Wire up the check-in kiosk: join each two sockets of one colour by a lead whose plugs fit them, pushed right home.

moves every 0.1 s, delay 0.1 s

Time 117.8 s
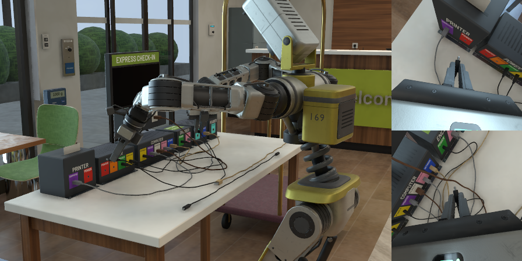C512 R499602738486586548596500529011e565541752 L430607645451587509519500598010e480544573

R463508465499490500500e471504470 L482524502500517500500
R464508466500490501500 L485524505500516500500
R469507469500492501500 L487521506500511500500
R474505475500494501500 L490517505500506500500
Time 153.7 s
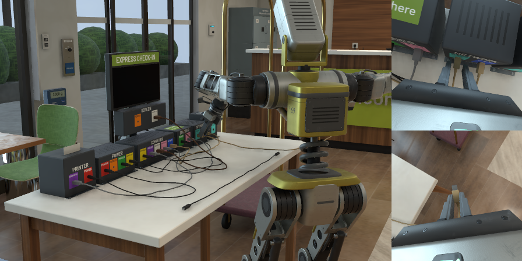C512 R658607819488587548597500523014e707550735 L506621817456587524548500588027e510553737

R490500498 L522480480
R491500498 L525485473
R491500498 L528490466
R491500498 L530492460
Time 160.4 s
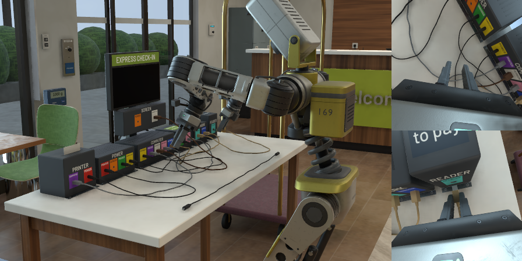C512 R527623850457587524548500587014e606557794 L479608698453587484468500595027e490534641

R494500503
hold
hold
R498501501
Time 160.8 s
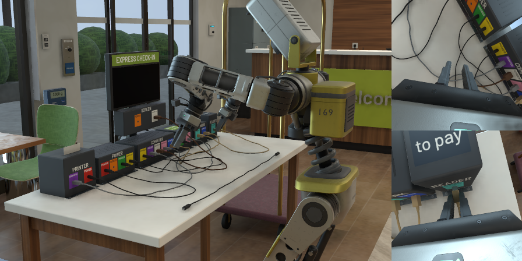C512 R525623852456586525548500587014e603558794 L479607698453587484468500595027e490534641

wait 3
R496500502
R493500504
R492501505500500501500
R491501505501500502500
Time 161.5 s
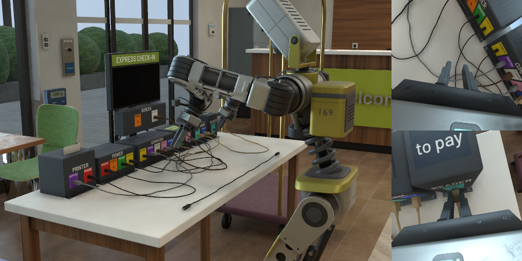C512 R524623852457587524548500588014e601559793 L479607698452587484468500595027e490534641

R489501507502500503500
R487502507502501503500
hold
R490502506
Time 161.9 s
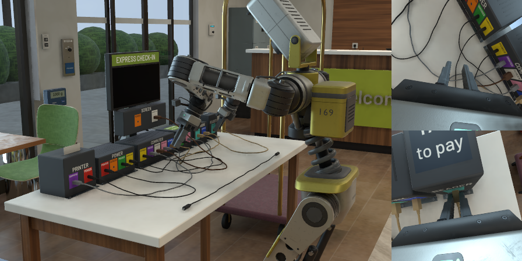C512 R523623853456586524548500588014e600559793 L480607697452586484468500595027e490534641

hold
hold
R496501503501500501500
R500500500501500500500
R501500499
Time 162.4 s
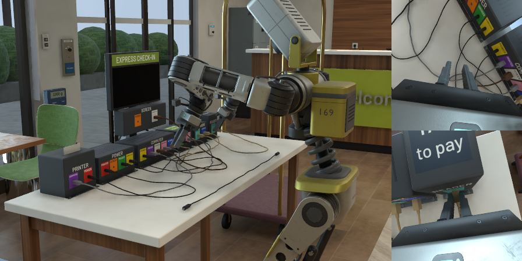C512 R523623853456587524548500588014e600559793 L480607697452586484468500595027e490534641

R500500499500500500500
hold
R501500500
hold
R501500499500500500513
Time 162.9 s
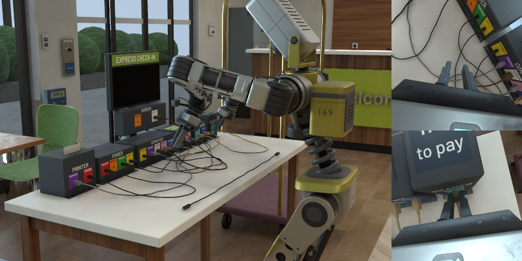C512 R523623853456586524548500588014e601559793 L479608698453587484468500595027e490534641

hold
hold
hold
R500499500
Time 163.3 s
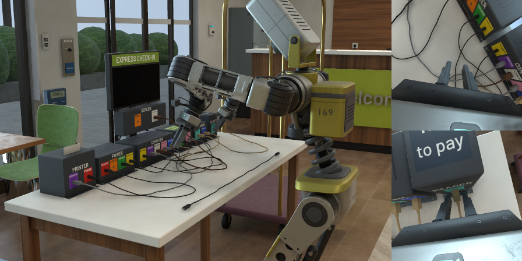C512 R524623852456586524548500588027e601559793 L479608698453587484468500595027e490534641

R503495498
R508490496
R514483494500499500500e520487504
R519479492500496500500
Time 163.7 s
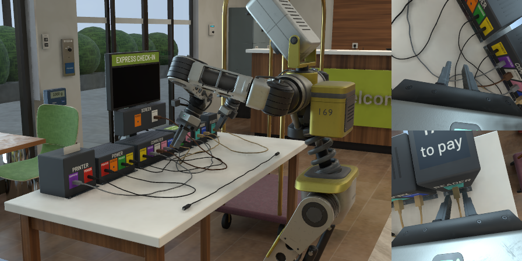C512 R526620851456587524548500588027e604557794 L479608698453587484468500595027e490534641

R526479495500492500500
R534481501499489500500
R539484507499488500500
R541487509500487500500
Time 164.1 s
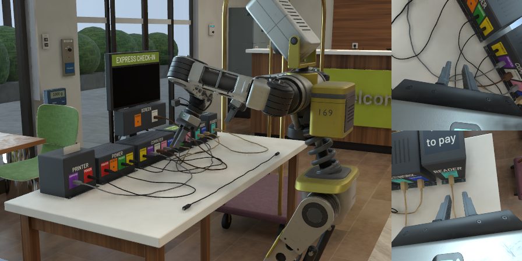C512 R541610851453586517534500594027e621553794 L479608698453587484468500595027e490534641

R532491508500490500500
R520495506500494500500
R509498503
hold
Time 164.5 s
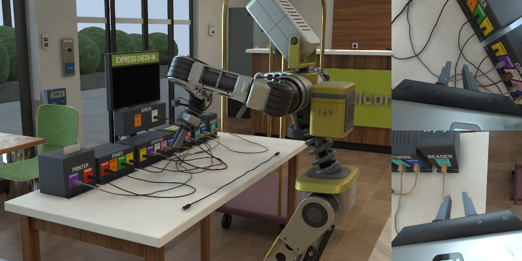C512 R551607854451586512524500597027e626553793 L479608698453587484468500595027e490534641

hold
hold
B496500501
B483500505
B468500509
